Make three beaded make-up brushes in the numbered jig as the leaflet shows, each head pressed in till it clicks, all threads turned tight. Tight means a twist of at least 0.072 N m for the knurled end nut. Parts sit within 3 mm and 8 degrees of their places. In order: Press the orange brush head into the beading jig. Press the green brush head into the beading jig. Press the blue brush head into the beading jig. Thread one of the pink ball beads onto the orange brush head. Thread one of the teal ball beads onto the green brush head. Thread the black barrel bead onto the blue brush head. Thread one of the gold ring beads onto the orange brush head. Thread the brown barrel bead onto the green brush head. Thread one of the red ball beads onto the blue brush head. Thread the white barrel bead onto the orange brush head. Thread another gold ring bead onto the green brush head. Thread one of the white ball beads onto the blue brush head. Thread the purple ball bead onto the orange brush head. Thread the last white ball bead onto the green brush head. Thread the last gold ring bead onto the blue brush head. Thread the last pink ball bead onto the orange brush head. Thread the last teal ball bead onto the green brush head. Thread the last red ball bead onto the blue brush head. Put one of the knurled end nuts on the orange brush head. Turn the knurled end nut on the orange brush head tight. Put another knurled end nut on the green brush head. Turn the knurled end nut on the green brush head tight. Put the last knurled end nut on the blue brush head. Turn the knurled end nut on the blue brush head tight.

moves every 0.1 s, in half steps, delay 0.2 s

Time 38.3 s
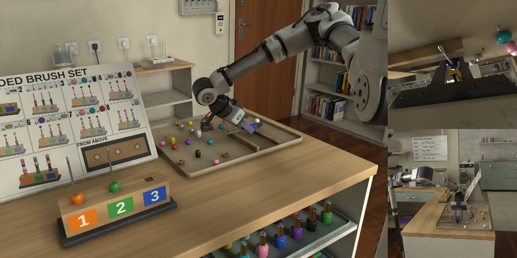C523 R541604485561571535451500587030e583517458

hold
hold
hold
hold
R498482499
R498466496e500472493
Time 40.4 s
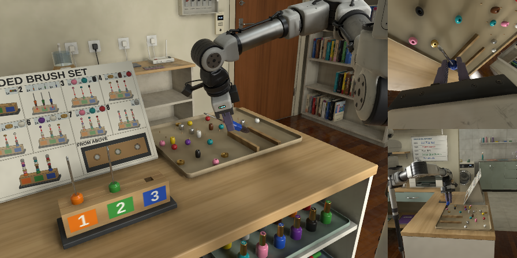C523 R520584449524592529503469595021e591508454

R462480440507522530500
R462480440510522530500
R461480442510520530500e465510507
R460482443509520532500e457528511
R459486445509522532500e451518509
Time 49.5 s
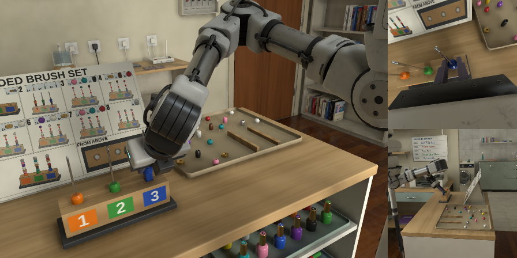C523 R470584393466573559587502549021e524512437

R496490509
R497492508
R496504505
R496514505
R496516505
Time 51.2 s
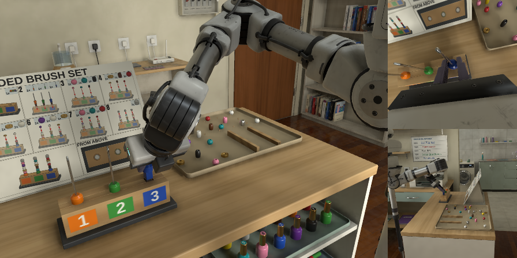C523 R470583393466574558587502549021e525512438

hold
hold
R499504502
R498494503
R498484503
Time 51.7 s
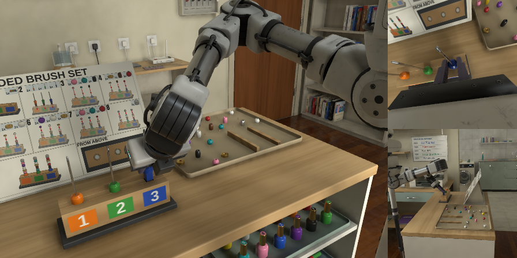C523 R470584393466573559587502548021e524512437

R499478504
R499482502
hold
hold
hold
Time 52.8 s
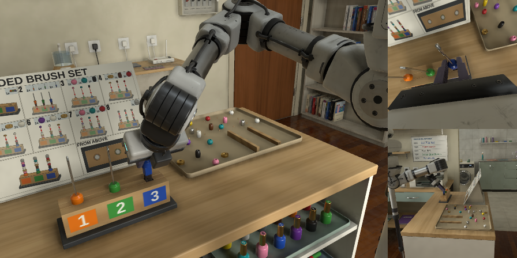C523 R469581394469574559589502545021e525511437

R497530500
R497524500
hold
hold
R498506499
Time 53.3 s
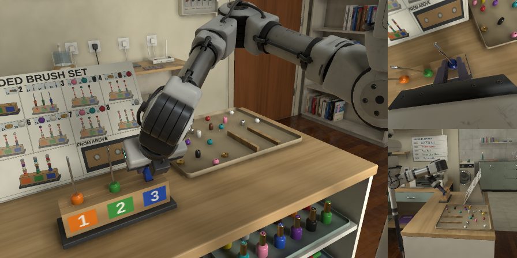C523 R469585394470573561590501543022e523513436

R500498500
R500494500
R501492498
hold
R500492497
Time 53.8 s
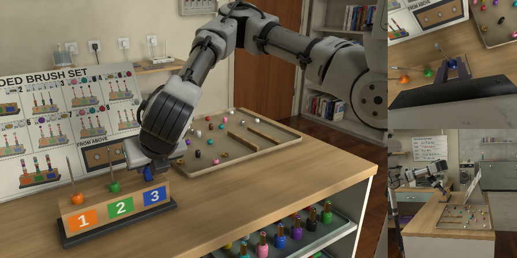C523 R469585394470574560590501543021e524513437

hold
hold
hold
hold
hold
R500498500
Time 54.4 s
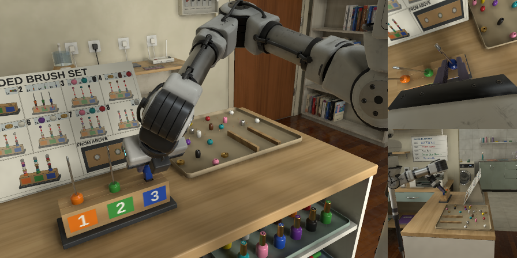C523 R469584394470574560590501543021e524513437

R502498501
hold
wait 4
R501504498
R503510500e497498498
R503516500
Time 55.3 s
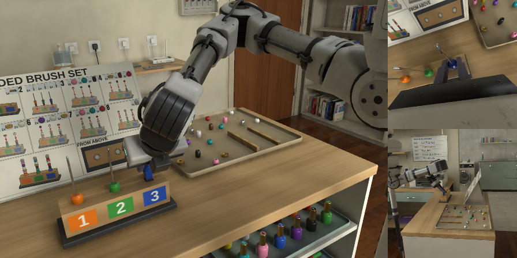C523 R470583394470574560590502543021e524513437

R502518501
R500518500
hold
hold
R500518500
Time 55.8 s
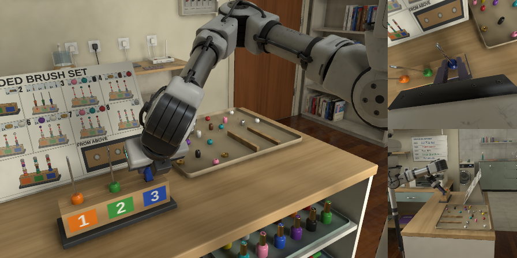C523 R470585394469573561590502543021e523513437

R500520500
hold
hold
R500520500
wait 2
R500514500
R499512502
R499510502
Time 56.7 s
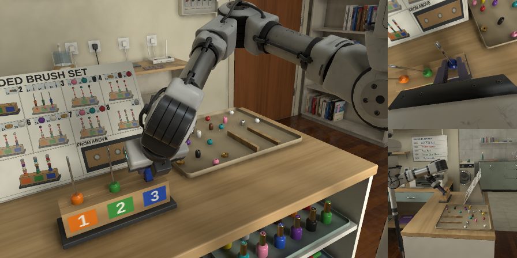C523 R470585394469573561590502543022e523513436

hold
R499508502
hold
R499510504
hold
R499510502
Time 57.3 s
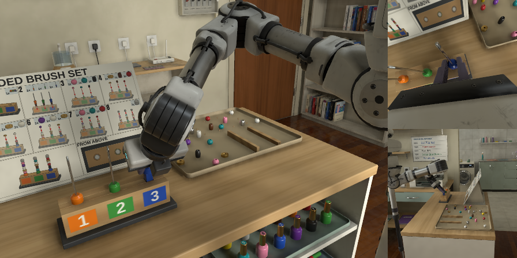C523 R470585394470574560590502543022e523513437

R500512500
hold
hold
hold
R500504500
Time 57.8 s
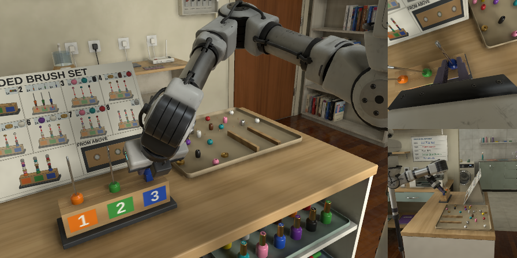C523 R470585394469574561590502543022e523514437

R500500500498500499510
R500500500498500499507
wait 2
R500500500
R500496500
R500494500500500500481
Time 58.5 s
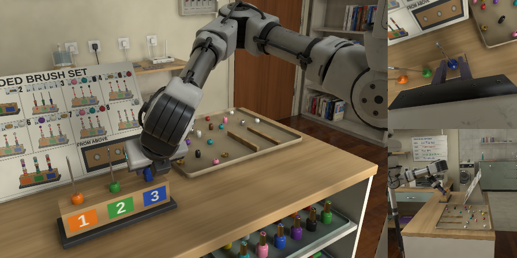C523 R470585394470574560590502543029e524514437

hold
R500496500
hold
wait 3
R500512500
R500526500e492508497
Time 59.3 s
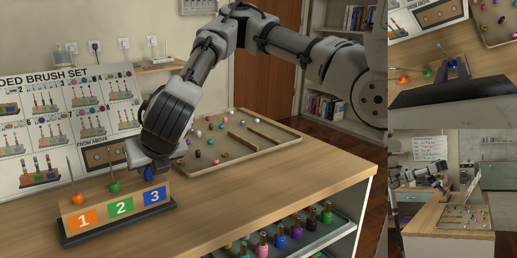C523 R470585394470574560590502543021e524514437

R500536500
R499536502
R499528502
hold
R499506502
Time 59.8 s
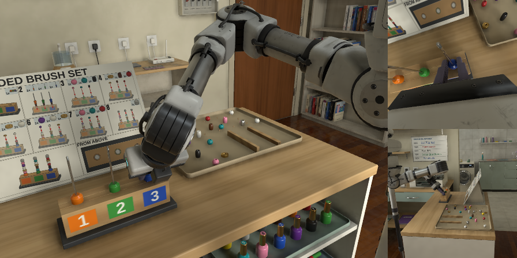C523 R470589394470574561590502543021e522515437

R500500503498498499510
R500498503498498499509
hold
R500498500
hold
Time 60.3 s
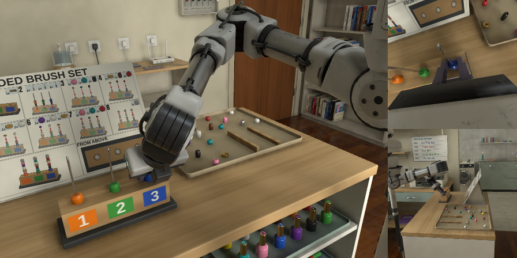C523 R470589394470574560590502544030e523516437

hold
R507494488497500498500
R515486479492500497500
R534478488484500491500e529488519
R551474508478500486500
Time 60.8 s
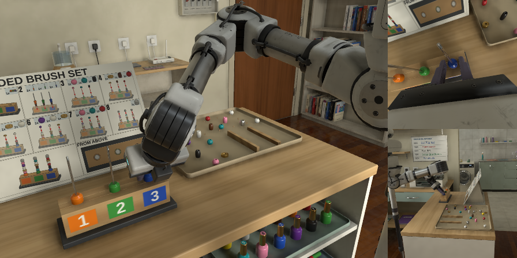C523 R470588393470575559590501544030e523515437

R562482541473498485500
R566498566472498484497
R565510580470498483500e647518566
R564518579470498483500
R562526578472498484500
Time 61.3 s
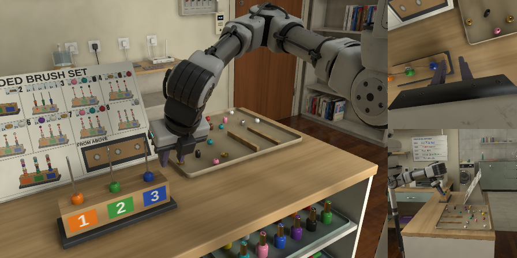C523 R484584401479589541589501545030e542515449

R563534576472498484500
R560538577473498483500e621540514
R558540573472498484500e609536503
R555538567473498485500
R549534561477498488500
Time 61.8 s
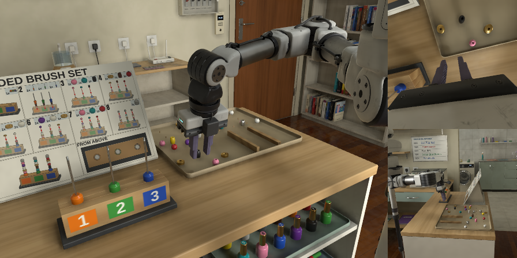C523 R500591422491598516588500547027e579525459

R537524544483498490500
R523516527490500493500
R511508513495500496500
hold
hold
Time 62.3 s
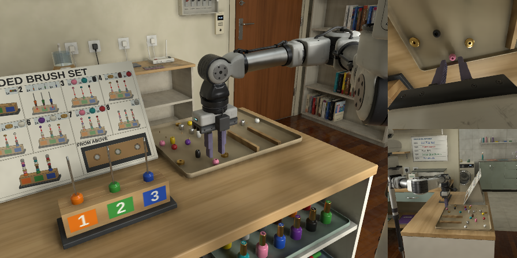C523 R509598433499600501588500548027e596532458

hold
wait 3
R496510502
R493522502
R494534501e489510502
R499538502
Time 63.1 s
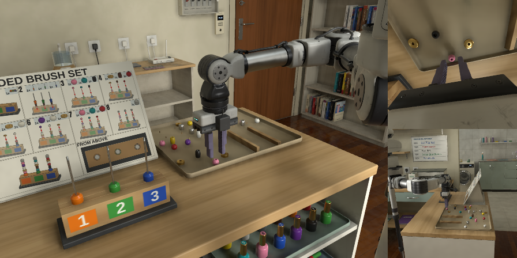C523 R509599434500600500587500548027e596533458

R500528500
R500514500
R499502502
R499502502501500498486
hold
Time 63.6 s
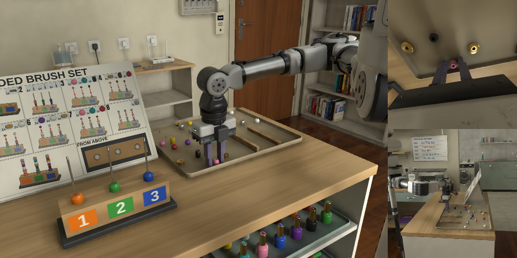C523 R508606434500600500587500548027e595536459

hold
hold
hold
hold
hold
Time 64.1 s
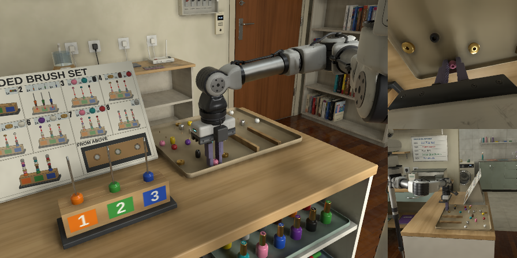C523 R508606434500600500587500549018e594536459

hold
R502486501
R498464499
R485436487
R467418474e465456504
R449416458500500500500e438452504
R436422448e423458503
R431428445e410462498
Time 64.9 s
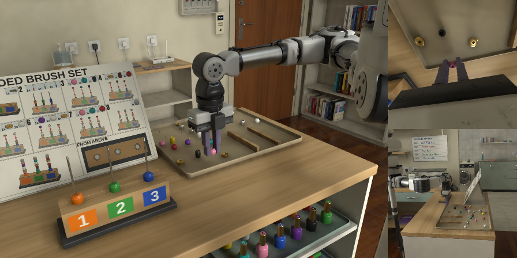C523 R506596432500600500588500548018e591530459

R430428443499500502500e413462493
R430430443e411462486
R429432441e410462481
R426438438502500501500e407462474
R422444438e406466468
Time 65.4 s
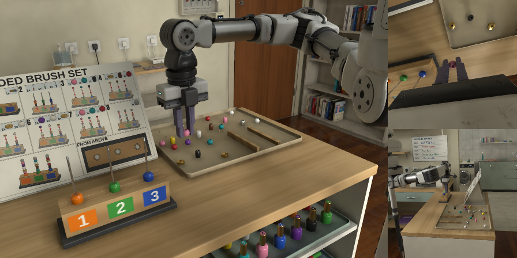C523 R490576419500600500588500548018e569519458

R419454435e406470463
R417464431499500502500e405478457
R413478429e404486452
R412486428e406492446
R411494429e408496440
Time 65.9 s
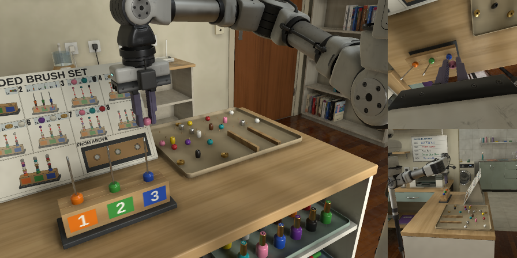C523 R468561401501600500588499548018e543510448

R412498430500500503500e413500436
R415500433e421502435
R423500439e430506436
R443500456e452502450
R465502474
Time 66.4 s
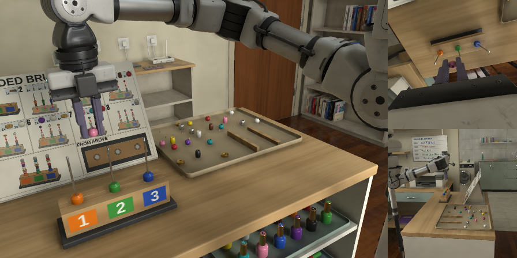C523 R447559384501600500588499548018e519510432

R484500488499500502500
hold
hold
hold
hold
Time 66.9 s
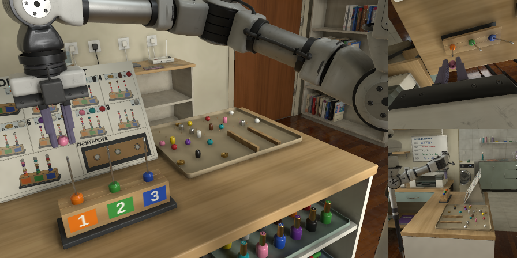C523 R437559375500600500588500548018e512510424

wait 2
R498516503
R495532506
R495538506
R499536502
R500540500
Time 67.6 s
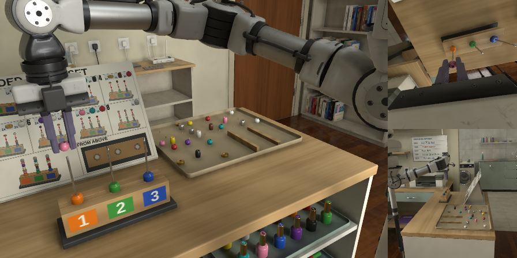C523 R436564376500600500588500548018e512512424

R500550500
R500568500e498528509
R500576500e498532509
R500570500e498530506
R500552500
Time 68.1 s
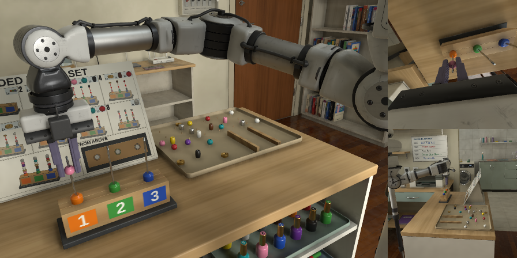C523 R436575376500600500588500548018e511518426

R500528500
R500510500
hold
hold
R500500500500500500510
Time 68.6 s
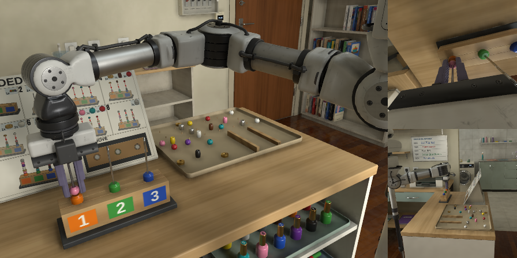C523 R437587375500600500588500548018e511523427

hold
hold
hold
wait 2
R500484500
R500464500
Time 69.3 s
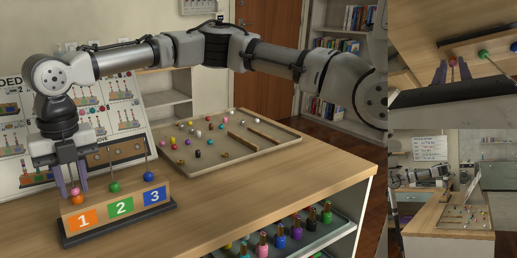C523 R437587375500600500588500548028e511523427

R501436498
R503414500e506452492
R508402506
R519406514
R543434536
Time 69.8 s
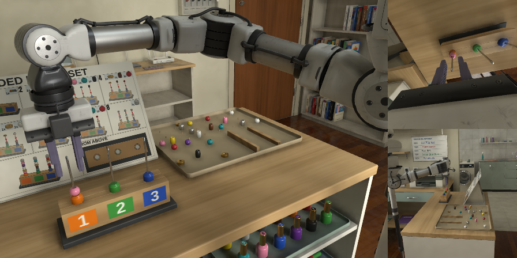C523 R437572376500600500588500548028e511518427

R565466557e563478553
R578490570e577486564
R581500572501500498500e583494563
R579502571e583500559
R579502571e587504554
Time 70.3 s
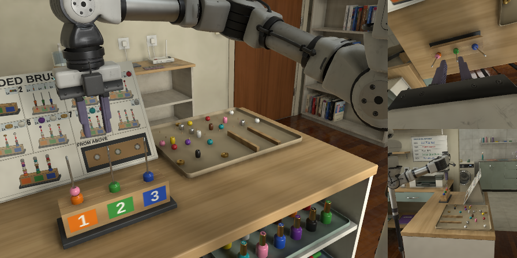C523 R449560387499600500588501548028e524510436

R580504574e590506549
R580506574500500497500e594506544
R576512576
R573520576
R566528579
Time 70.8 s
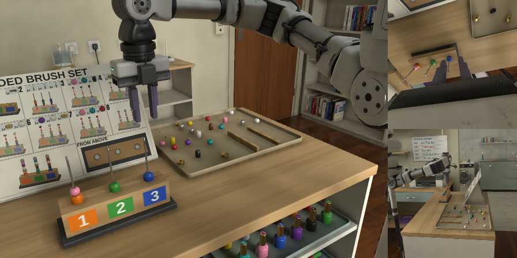C523 R469560406499600500588501548028e548510450

R561534579e583524522
R555544580e580526516
R550550581e571532512
R545556580500500497500e565536510
R541558580e557538507
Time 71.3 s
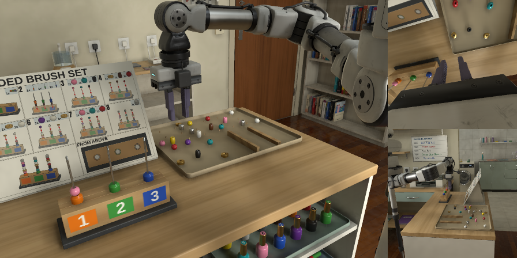C523 R487569428499600500587501548028e571517458

R539560578e556536504
R539560578e552532501
R539560578e553532499
R540560577e544534498
R537556572e542530496
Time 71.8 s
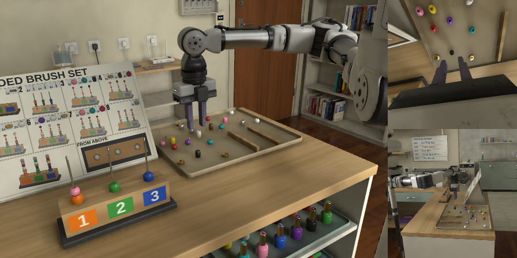C523 R497583447500600500587500548028e586527459

R533550564500500500500e535526496
R524536548e522518501
R515522531
R507510515
hold
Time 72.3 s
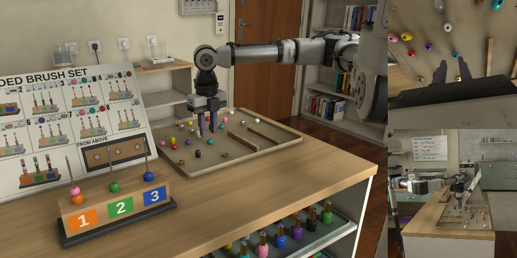C523 R506597465500600500587500549028e596534459

hold
hold
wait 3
R500510500
R502520501
R502532501
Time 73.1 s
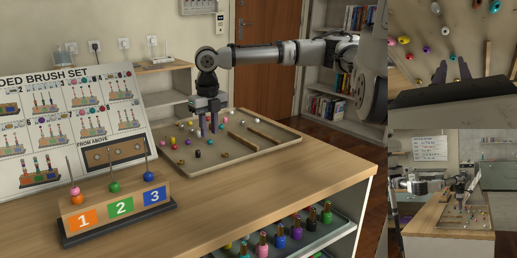C523 R506598466500600500587500549028e596535458

R502538501
R500528500
R500514500
hold
hold
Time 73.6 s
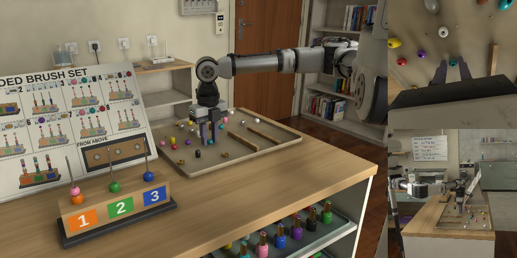C523 R506605466500600500587500549028e596539458

R500500500500500500485
hold
hold
hold
hold
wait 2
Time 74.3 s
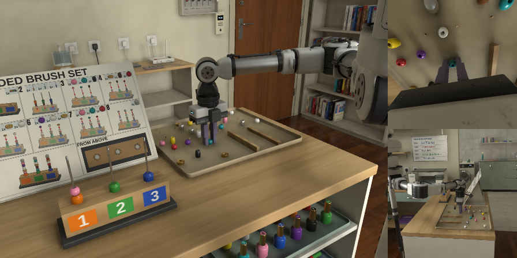C523 R506606466500600500587500549018e596539458

hold
R500484500
R498466496e499478502
R490444483
R479430467
R465432447e465464504
R454442431e452464504
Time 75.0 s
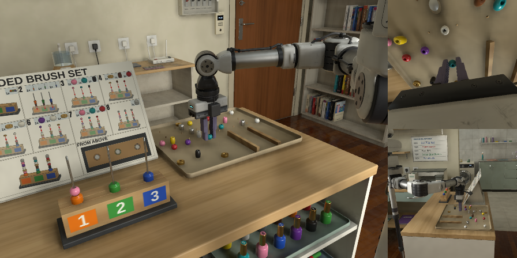C523 R506599465500600500587500548018e596535459

R450448423e445468504
R448450422e443472503
R448450422e440472501
R448450422
R451450422500500500500
